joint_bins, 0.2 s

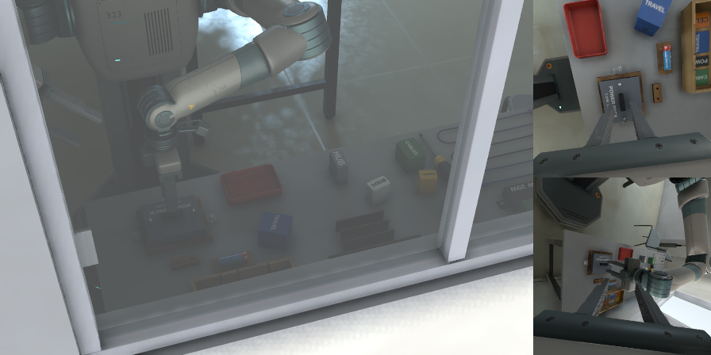R joints 99 54 -67 101 -51 82 -124, 554 -181 330, 0 71 -71, 0 71 71, 60. L joints 108 11 -104 97 107 -78 -8, 561 -35 94, 0 0 -100, 100 1 0, 36. Torso joints 597. Base. Camera 1875 -185 1446, -68 19 -70, 28 96 -1

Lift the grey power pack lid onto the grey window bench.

128 128 128 128 128 128 128 119 126 128 127 128 126 129 128 73 128 128 128 128
